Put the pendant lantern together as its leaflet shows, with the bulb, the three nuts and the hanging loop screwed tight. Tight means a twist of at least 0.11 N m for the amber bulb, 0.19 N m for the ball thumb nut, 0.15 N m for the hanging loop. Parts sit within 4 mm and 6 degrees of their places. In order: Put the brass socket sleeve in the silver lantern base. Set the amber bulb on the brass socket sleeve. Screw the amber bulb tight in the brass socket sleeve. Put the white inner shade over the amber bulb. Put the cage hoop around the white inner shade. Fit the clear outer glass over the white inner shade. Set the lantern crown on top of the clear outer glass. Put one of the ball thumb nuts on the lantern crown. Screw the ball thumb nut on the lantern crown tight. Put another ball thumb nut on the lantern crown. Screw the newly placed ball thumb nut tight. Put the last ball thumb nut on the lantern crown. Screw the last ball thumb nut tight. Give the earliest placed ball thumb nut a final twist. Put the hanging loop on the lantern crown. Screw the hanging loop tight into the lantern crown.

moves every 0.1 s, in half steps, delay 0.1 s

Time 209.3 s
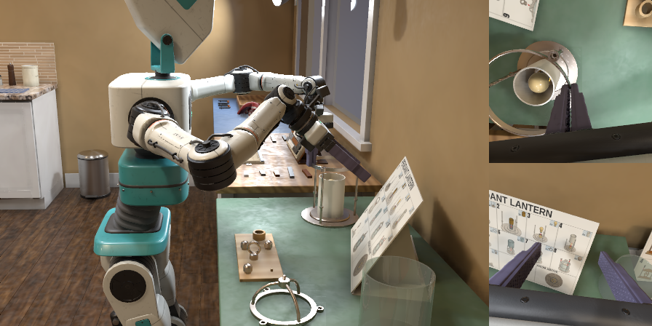C516 R572594561577564502503500400102e484573497 L554624678501600500404501473004e494559724

L502510501
L500510500
L500510500
L500506500
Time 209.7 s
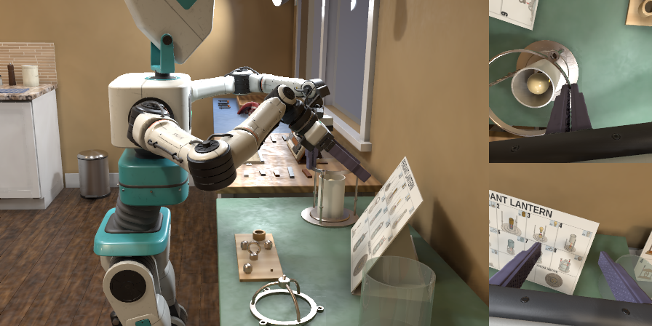C516 R571594561577564502503500400102e484573497 L554627678502600501404502473004e494560724

L500502500
hold
hold
L500514500
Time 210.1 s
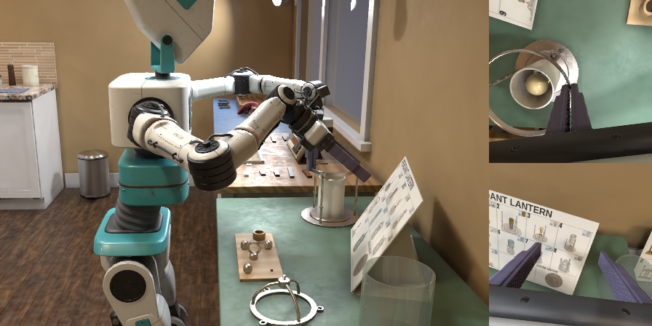C516 R572594561577564502503500400102e484573497 L554628678501600501404502473004e494561724

L500530500
L500546500
L500554500
L500560500
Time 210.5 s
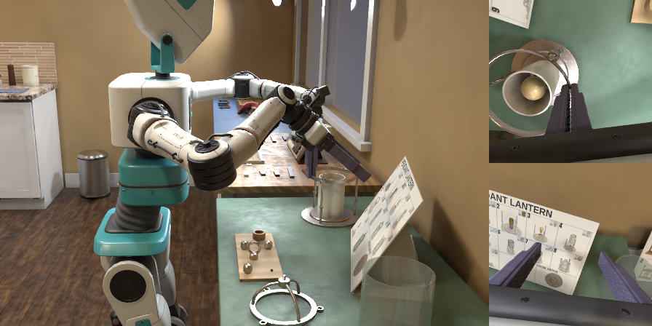C516 R572594561577564502503500400102e484573497 L554636678501600501404501473004e494564724

L500560500
L500554500
L500544500
L502530501
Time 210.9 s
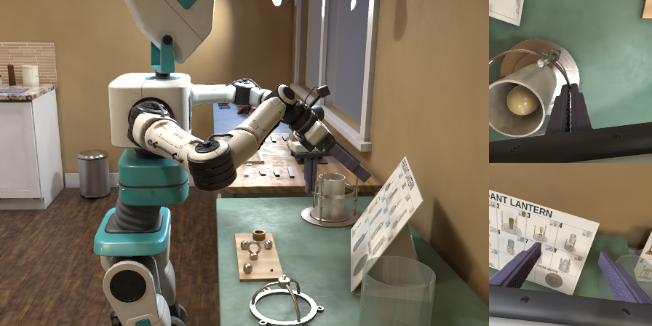C516 R572594561577564502503500400102e484573497 L554649678501600501404501473004e495570724

L502520501
L500516500
L500514500
L500506500501500498500
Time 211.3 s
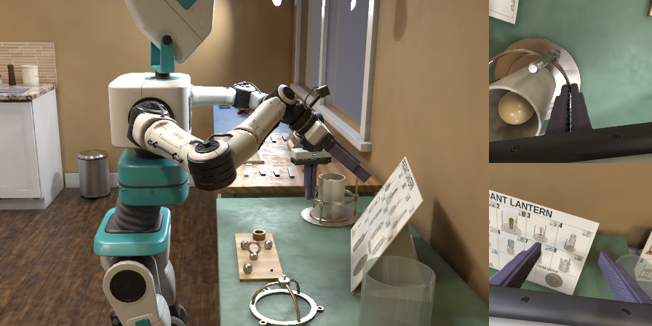C516 R572594561577564502503500400102e484573497 L554654678501600500404501473004e495573723

L500500500
hold
hold
L500500500500500500512
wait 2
